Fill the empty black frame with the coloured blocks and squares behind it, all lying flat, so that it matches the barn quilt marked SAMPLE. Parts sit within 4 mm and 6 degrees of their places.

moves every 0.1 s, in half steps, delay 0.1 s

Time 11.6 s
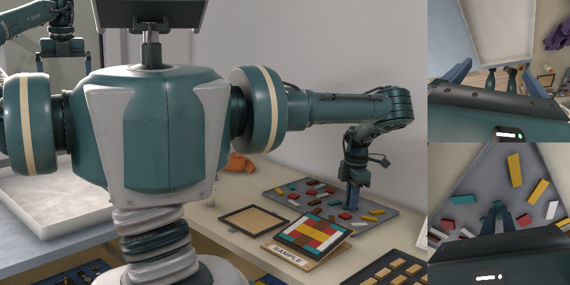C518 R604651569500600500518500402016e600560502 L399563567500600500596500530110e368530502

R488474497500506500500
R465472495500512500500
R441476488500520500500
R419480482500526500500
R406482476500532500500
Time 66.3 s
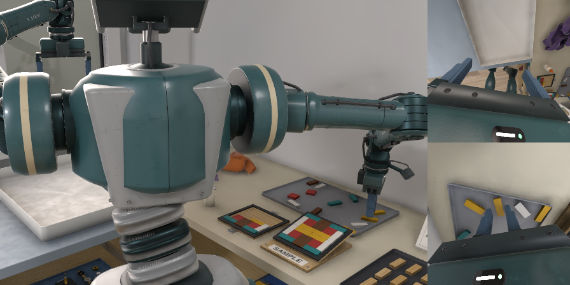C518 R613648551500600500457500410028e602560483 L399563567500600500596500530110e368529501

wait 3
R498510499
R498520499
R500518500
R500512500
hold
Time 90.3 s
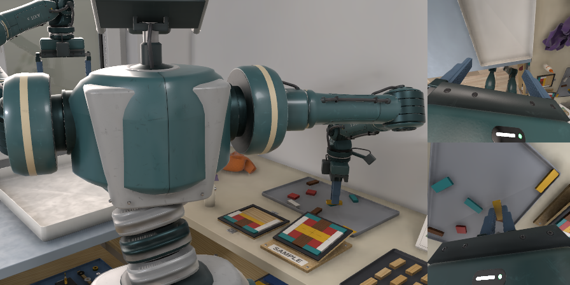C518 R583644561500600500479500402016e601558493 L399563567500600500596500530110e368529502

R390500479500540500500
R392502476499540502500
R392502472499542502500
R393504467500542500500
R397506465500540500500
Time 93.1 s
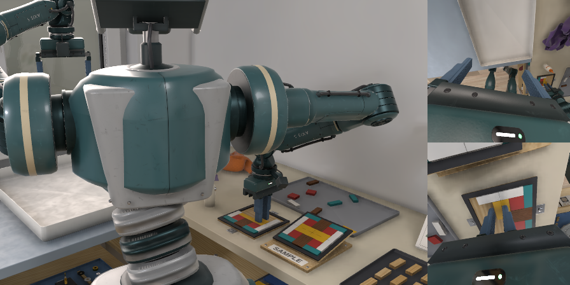C518 R534651544500600500425500434022e595561515 L399563567500600500596500530110e368529501

R500500500
R500498500
R500490500
R503478502500500500478
R523460512
R547446523500502500500
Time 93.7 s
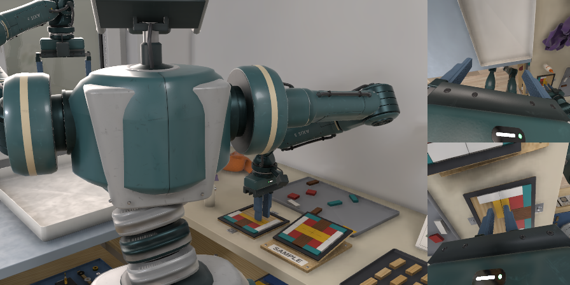C518 R535648544500600500425500434015e596560511 L399563567500600500596500530110e368529501

R573446530
R589454531500504500500
R599466523500504500500
R601478512500504500500e515494431
R602494496500504500500e511498431
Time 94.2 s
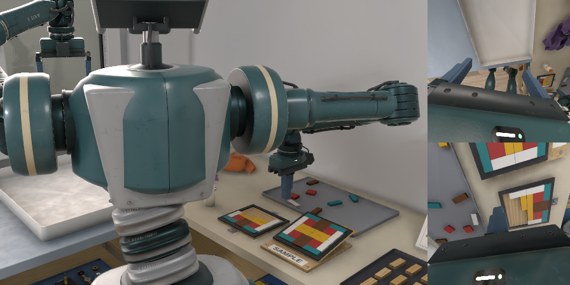C518 R557636551500600500423500436000e602557493 L399563567500600500596500530110e368530501

R600510481500504500500e506494431
R598520465500504500500e503492433
R595526452500504500500e499492431
R583532444500504500500e497490434
R568538441501504498500e495492449
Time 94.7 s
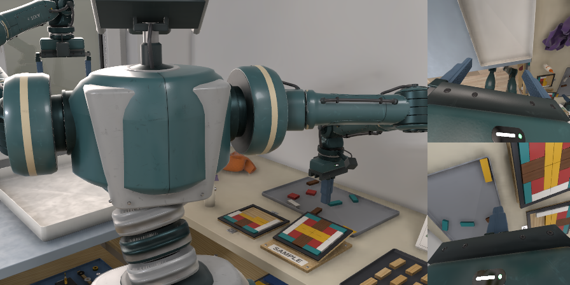C518 R583640543499600500421499439000e602555474 L399563567500600500596500530110e368529501

R550538451e495494463
R534534465e497496479
R516520482e498502492
R506506494500502500500
R500500500
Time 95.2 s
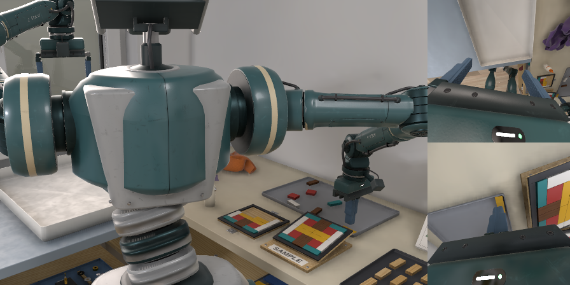C518 R593647534500600500420500440000e601554469 L399563567500600500596500530110e368530502

hold
hold
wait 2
R497500501
hold
hold
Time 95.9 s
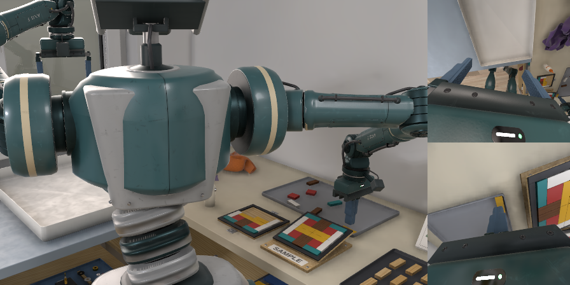C518 R593647534500600500420500440000e601554469 L399563567500600500596500530110e368530502

hold
R500512500
R500522500
R501522498
R500514500
R501508503
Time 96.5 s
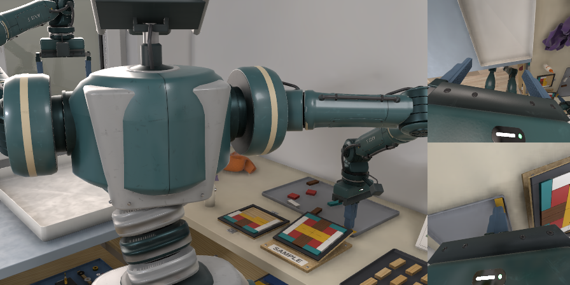C518 R593651534500600500420500440000e602555471 L399563567500600500596500530110e368530502

R503502507
R505502510
R509502515
R511504519
R512502522
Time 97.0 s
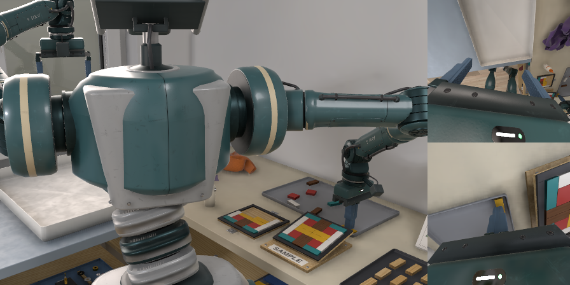C518 R594651536500600500420500441000e602555474 L399563567500600500596500530110e368530502

hold
R504500505
R502492501
R501484498500500500527
R499482494
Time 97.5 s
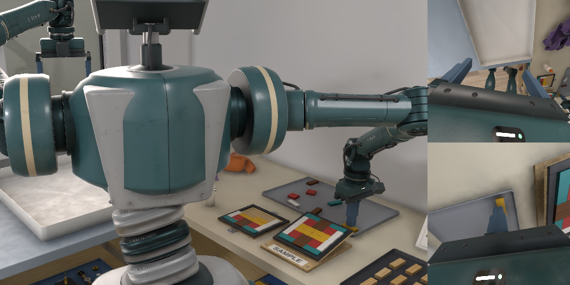C518 R595650539500600500420500440000e602555474 L399563567500600500596500530110e368530502

R495488492
R494494491
R495498492
hold
hold
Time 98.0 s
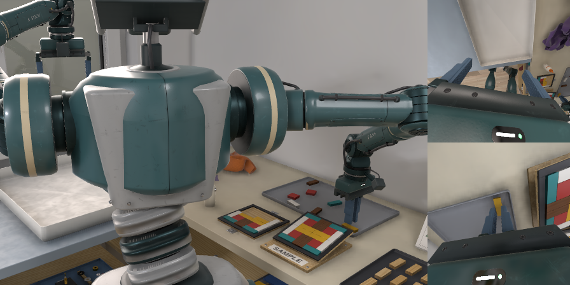C518 R594648537500600500420500440021e602554472 L399563567500600500596500530110e368530502

R500502500
hold
hold
hold
R499510502
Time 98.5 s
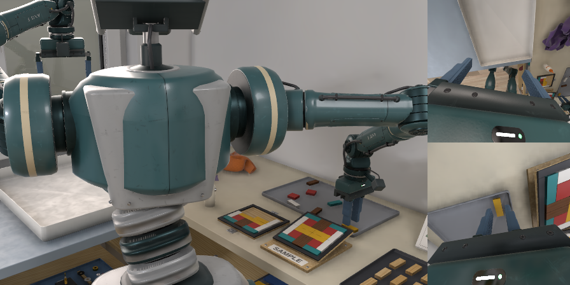C518 R594648537500600500420500440027e602554472 L399563567500600500596500530110e368530502

R499520502e502510508
R500520500500502500500
R499512502
hold
R500502500
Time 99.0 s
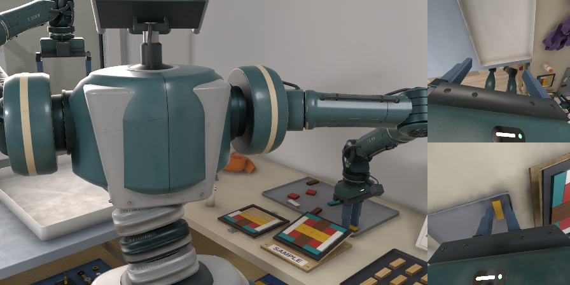C518 R594652537500600500419500441027e602556474 L399563567500600500596500530110e368530501

R501500498500500500486
hold
hold
hold
R500498500
R500488500
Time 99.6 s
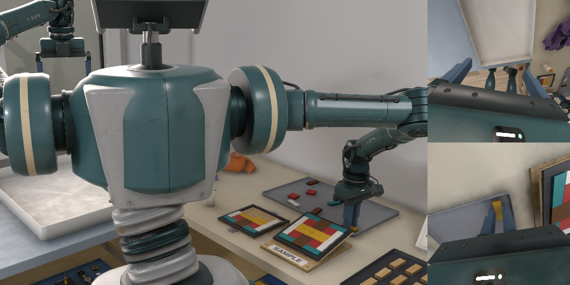C518 R594652537500600500419500441016e602555474 L399563567500600500596500530110e368530501

R498478503
R483474520500498500500
R465476537
R445480553500498500500
R432484561498496499500
